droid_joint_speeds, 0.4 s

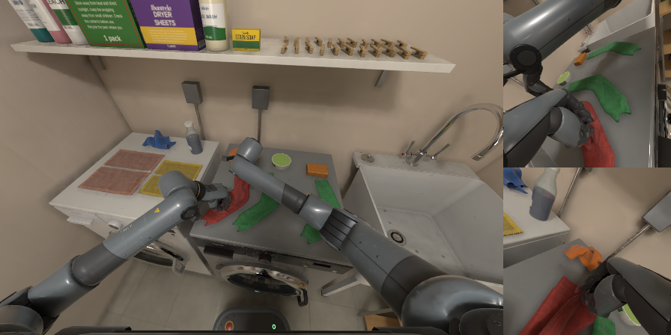R joints 46 11 -48 73 12 -72 56, 670 27 923, 1 1 -100, 100 2 1, 0, tips 17 45 120, 24 57 124, 6 56 124, -13 52 121. L joints 9 48 -33 129 45 -65 3, 461 114 924, 0 0 -100, -63 77 0, 0, tips 18 -46 120, 25 -59 125, 6 -56 124, -13 -51 121. Torso joints 721. Base. Head 0 46. Camera 131 1 1478, 70 0 -72, 0 -100 0

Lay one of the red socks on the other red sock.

[0.19, -0.07, -0.28, -0.29, 0.13, 0.18, 0.22, 0.99, 0.000, 0.000, 0.000, 0.000, 0.000, 0.000, 0.000, 0.000, 0.000, 0.000, 0.000, 0.000, -0.10, 0.08, 0.08, -0.11, 0.12, 0.15, -0.18, 1.00, 0.000, 0.000, 0.000, 0.000, 0.000, 0.000, 0.000, 0.000, 0.000, 0.000, 0.000, 0.000, 0.001, 0.000, 0.000, 0.000, 0.00, 0.00]
